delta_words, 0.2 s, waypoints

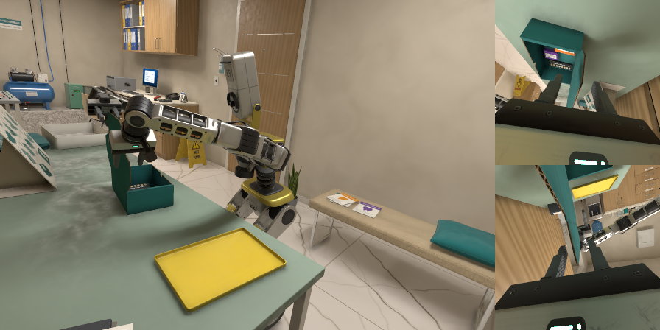R -467 194 964, 57 25 -78, 81 0 59, 41. L -326 280 770, -35 81 48, -81 0 -59, 56. Base. Camera 476, 3 31 95, 100 -10 0

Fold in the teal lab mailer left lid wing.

R close 40 L close 40 B500500500
